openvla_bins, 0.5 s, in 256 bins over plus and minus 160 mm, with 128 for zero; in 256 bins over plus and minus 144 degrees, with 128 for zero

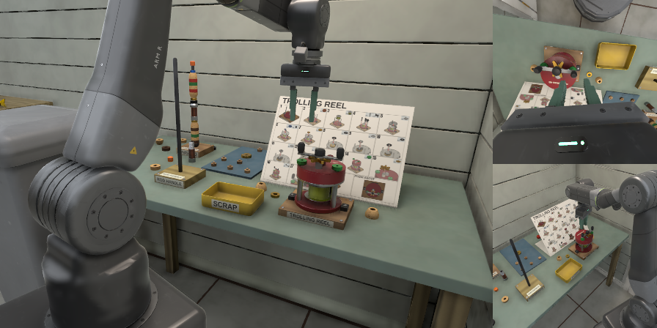R 135 -116 818, -2 94 33, -97 -10 21, 34. Base. Camera 417, 2 -94 -33

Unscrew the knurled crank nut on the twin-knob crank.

163 133 116 128 128 128 78 128 128 128
